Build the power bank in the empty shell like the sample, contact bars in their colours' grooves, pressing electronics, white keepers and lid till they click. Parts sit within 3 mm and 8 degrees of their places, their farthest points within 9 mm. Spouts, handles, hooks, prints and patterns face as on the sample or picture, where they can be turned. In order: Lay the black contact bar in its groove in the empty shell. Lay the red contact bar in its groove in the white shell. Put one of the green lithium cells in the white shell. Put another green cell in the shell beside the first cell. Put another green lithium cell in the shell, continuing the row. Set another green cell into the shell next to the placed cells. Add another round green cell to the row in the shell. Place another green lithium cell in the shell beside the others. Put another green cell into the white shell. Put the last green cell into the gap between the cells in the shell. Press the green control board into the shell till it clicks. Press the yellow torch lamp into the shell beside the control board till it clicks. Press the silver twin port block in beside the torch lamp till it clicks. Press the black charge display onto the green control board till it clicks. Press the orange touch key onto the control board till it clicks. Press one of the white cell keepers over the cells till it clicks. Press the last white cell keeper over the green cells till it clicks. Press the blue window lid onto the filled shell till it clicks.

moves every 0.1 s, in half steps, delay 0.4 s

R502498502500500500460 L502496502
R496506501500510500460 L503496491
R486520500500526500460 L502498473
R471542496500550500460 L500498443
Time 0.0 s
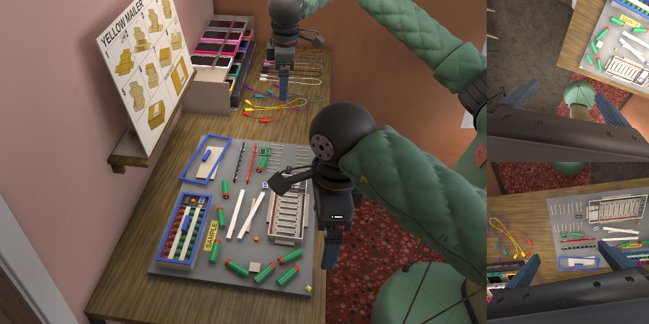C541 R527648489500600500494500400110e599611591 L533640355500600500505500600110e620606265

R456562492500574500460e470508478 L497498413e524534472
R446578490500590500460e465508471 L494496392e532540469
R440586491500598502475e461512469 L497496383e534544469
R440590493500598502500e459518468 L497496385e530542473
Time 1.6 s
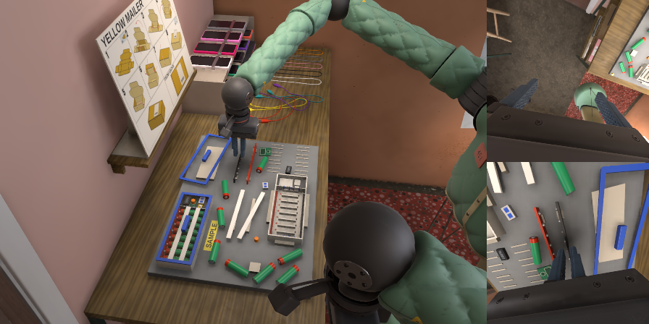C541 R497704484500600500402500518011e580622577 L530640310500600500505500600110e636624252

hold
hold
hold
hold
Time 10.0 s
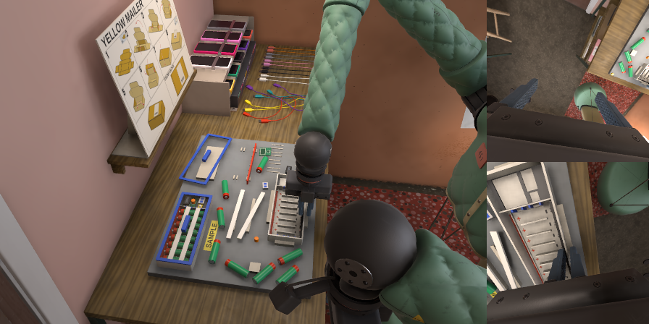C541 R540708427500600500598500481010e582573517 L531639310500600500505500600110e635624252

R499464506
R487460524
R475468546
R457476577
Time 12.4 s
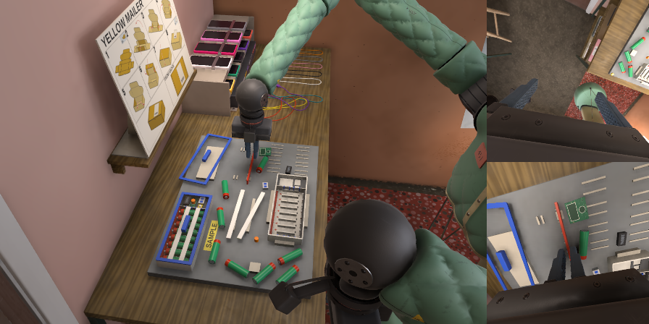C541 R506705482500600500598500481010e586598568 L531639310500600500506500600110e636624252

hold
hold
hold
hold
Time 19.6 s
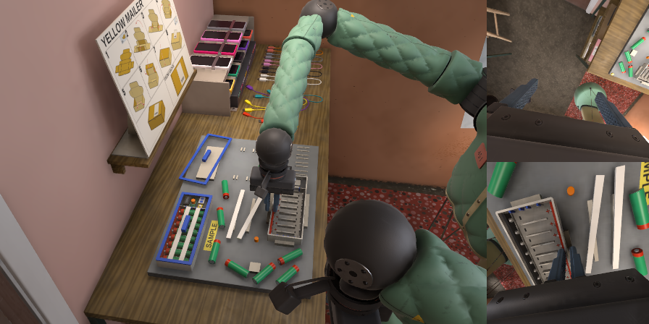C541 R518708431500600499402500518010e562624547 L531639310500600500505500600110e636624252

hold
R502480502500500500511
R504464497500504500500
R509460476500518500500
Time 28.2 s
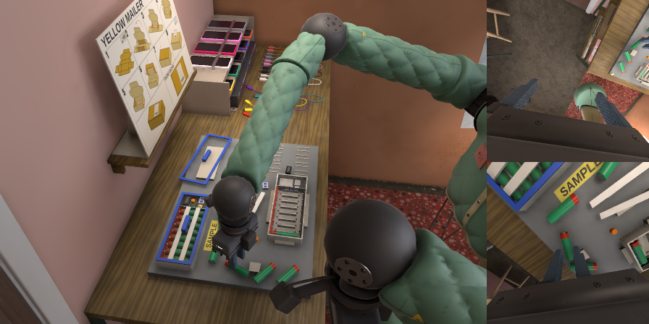C541 R495704387500600500558500581021e555613495 L531639310500600500506500600110e635623252

R503524504500502500500
R503528504
R500524502
R502516502
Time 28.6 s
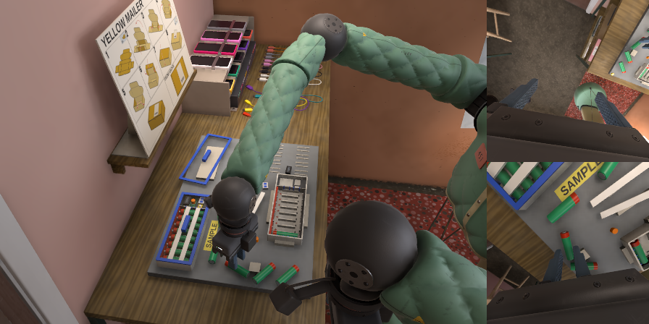C541 R495704387500600500558500581021e555613494 L531639310500600500505500600110e636624252

R502506502
hold
hold
R502498502498500500497
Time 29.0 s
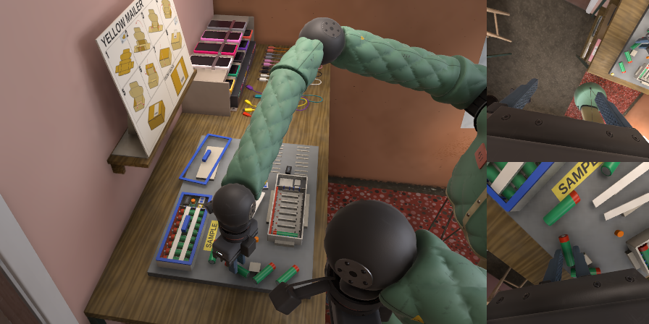C541 R494710387500600500559500581021e554616494 L531639310500600500505500600110e635624252

hold
R502496502500500500500
R502496502500500500497
R502496502
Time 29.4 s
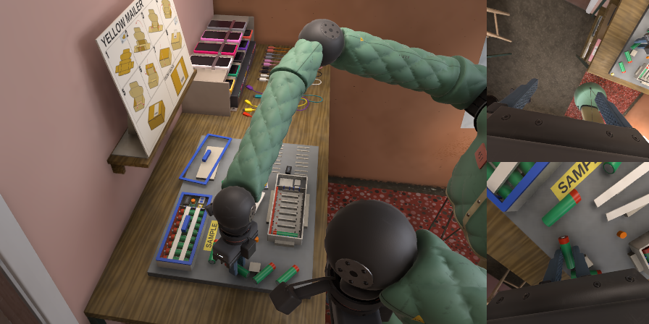C541 R495711387500600500559500581021e554617494 L531639310500600500505500600110e636624252

R502496502500500500497
R502486502
R502466502
R505452505498498502500
R512450512498496502500e507482503
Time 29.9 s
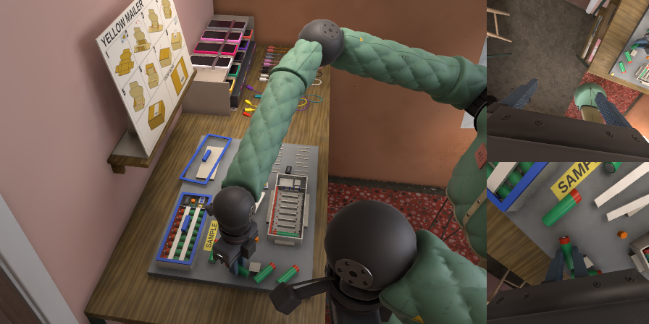C541 R495711387500600500559500581017e554617494 L531639310500600500505500600110e635624252

R530458528495488505500
R558470550487478508500
R580482573481470509500
R589490584479466509500
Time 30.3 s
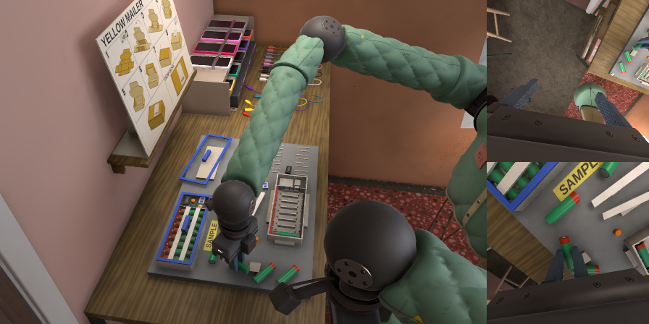C541 R495706387500600499559501581017e555614495 L531639310500600500505500600110e635624252

R594500587477464509500
R593508581477464507500
R576514565481470505500
R551518541488480502500
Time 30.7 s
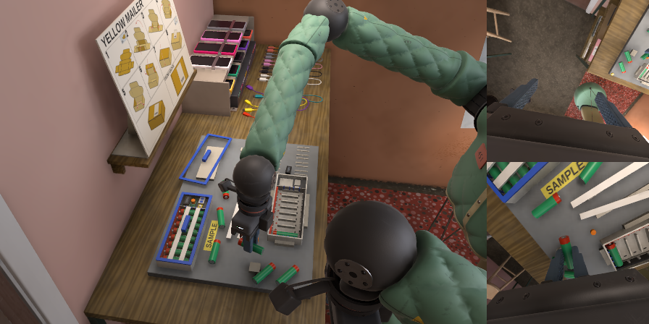C541 R505700397495600491546510588017e559607513 L531639310500600500506500600110e635623252

R525514521494490501500
R511508508
hold
R503496504500500498500
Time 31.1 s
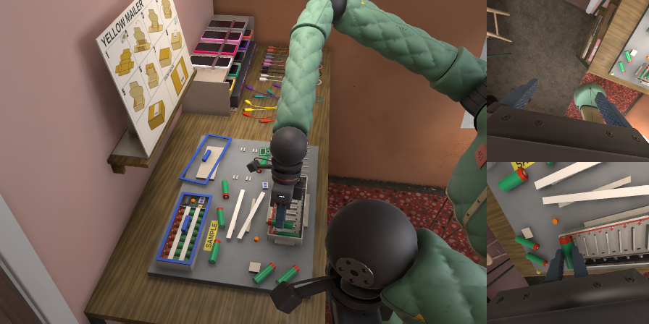C541 R523701413493596474522527594017e565609542 L531639310500600500505500600110e636624252

hold
hold
hold
R500506500
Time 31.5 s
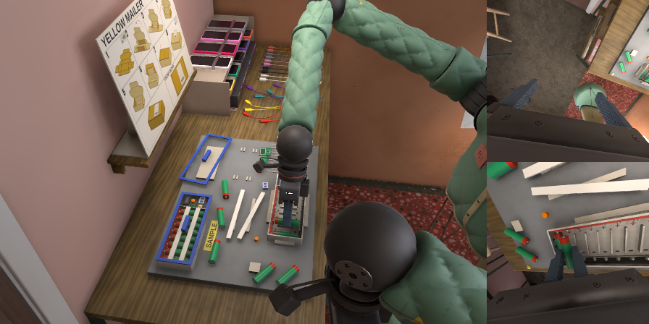C541 R527704416494596471518529594017e566612547 L531639310500600500505500600110e636624252

R500516500e490510487
R500520502
R502518502
R502514502
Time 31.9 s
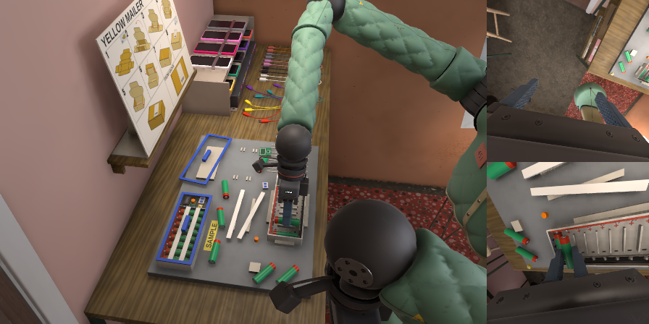C541 R527704416495596471518529594017e566612547 L531639310500600500506500600110e636624252

R502506502
hold
R502498502
hold
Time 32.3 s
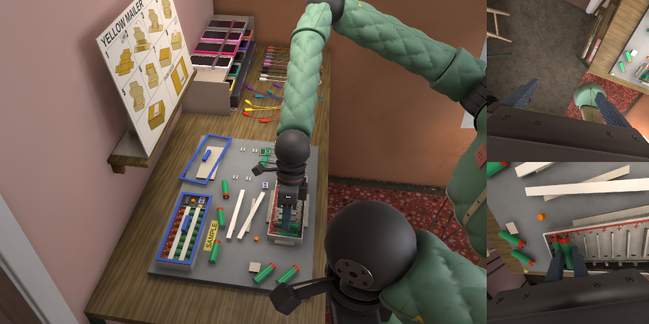C541 R526708416495596471518529594017e565613546 L531639310500600500505500600110e636624252

hold
R502498502500500502504
hold
hold
hold
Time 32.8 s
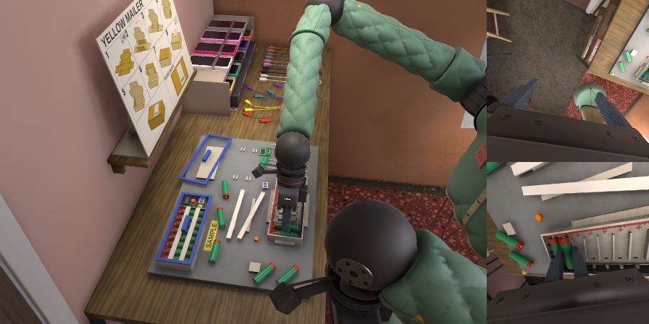C541 R526709416495596471518529594017e565614546 L531639310500600500505500600110e636624252

hold
hold
R502476502
R500456502500502500500
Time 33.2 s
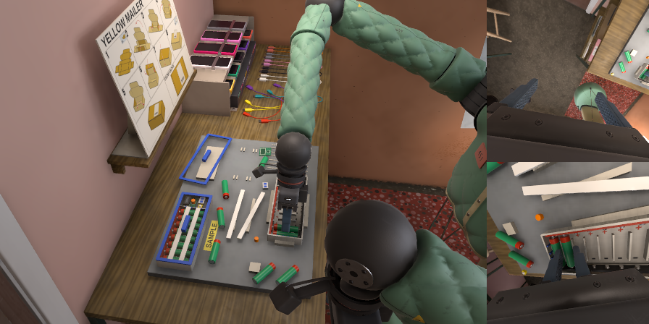C541 R526709416494596471518529594021e565613546 L531639310500600500505500600110e636624252

R487450506502512500500
R469460511506528497500
R440474517511554494500
R408484524517578491500e494460430
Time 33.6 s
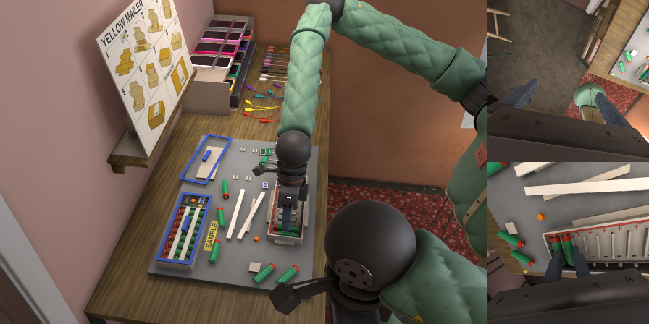C541 R526706416494596471518529594021e565613546 L531639310500600500505500600110e636624252

R395494530518590487500e486470417
R389500531516594485500e479488412
R392508532514594484500
R396514532511590482500
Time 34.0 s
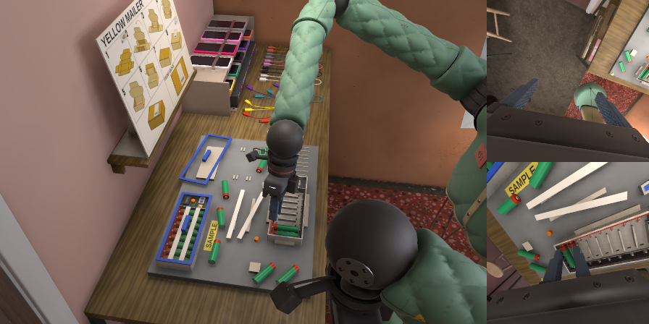C541 R516699418490597480546523586021e567606543 L531639310500600500505500600110e636624252

R423518524506568487500
R454518515503544491500
R481510509501520496500
R496502503500506500500
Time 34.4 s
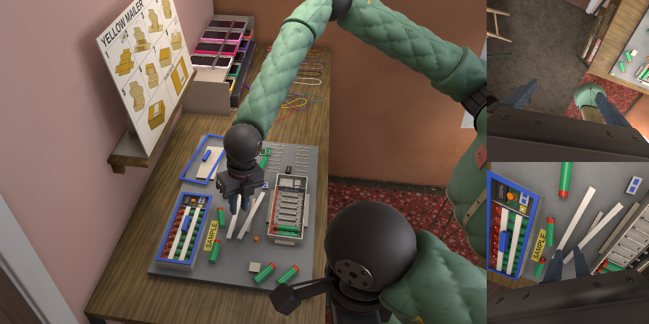C541 R493701425495600497592506538021e564601527 L531639310500600500505500600110e635624252

hold
hold
hold
hold
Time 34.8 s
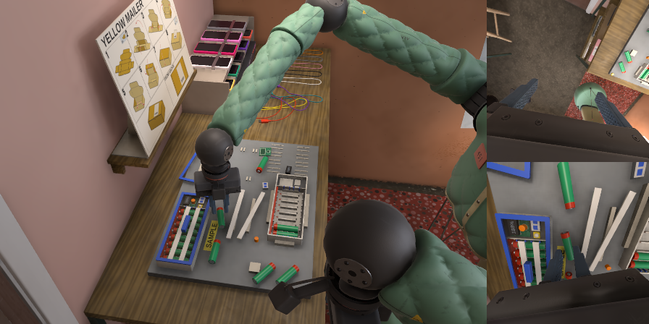C541 R484704427501600500599499511021e561606520 L531639310500600500505500600110e636624252

hold
R502510502
R505522503
R505528503
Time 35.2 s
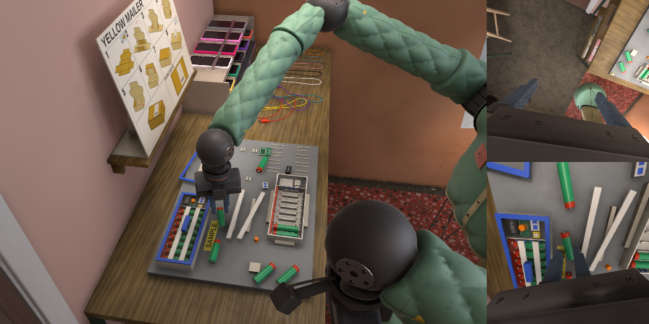C541 R484704427500600500599500511021e561606520 L531639310500600500505500600110e636624252

R502524502
R502516502
R502506502
hold
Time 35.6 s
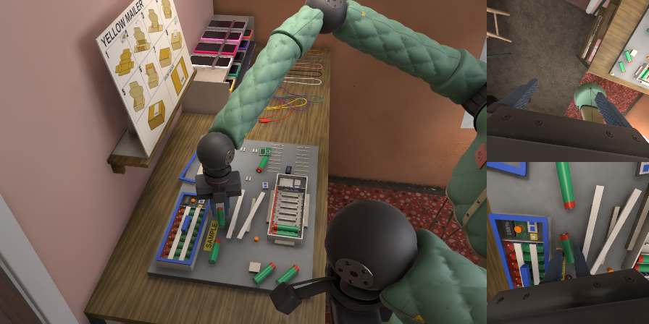C541 R484708427500600500599500511021e560607520 L531639310500600500505500600110e636624252

hold
hold
R500496502500500500497
hold
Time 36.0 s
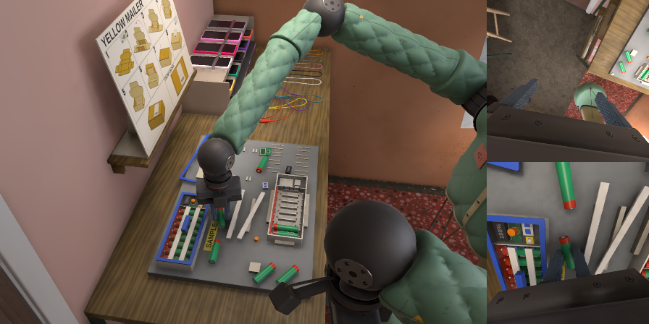C541 R484711427500600500599500511021e559609519 L531639310500600500505500600110e636624252

hold
R502498502500500500497
hold
R502498502500500500497
R502488502
R502470502
R505450503
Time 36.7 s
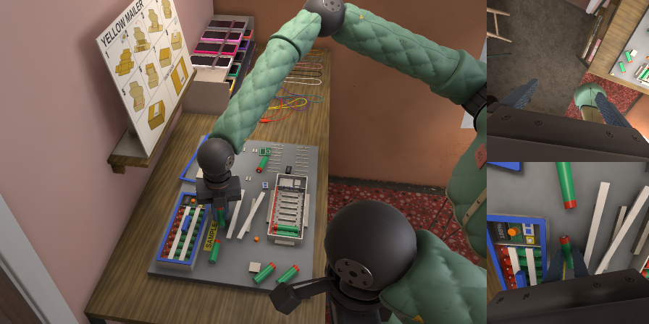C541 R484711427500600500599500511017e559609519 L531639310500600500505500600110e636624252

R507436503500498502500
R522442499499484504500
R546464495497464509500
R570484494496444513500
R590492491492426515500
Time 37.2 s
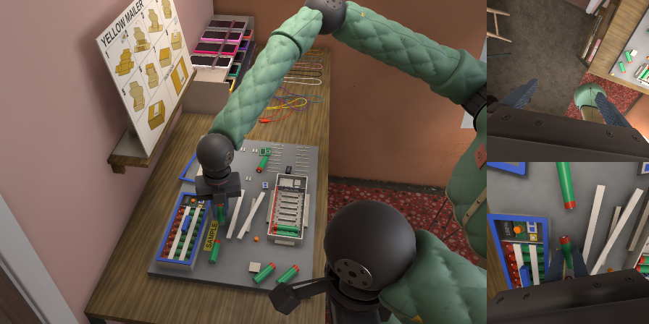C541 R484706427500600500599500511017e560606520 L531639310500600500505500600110e636624252

R603496487490416516500e515504560
R607502488486412516500e512518565
R605508486484414513500
R601516489483418509500
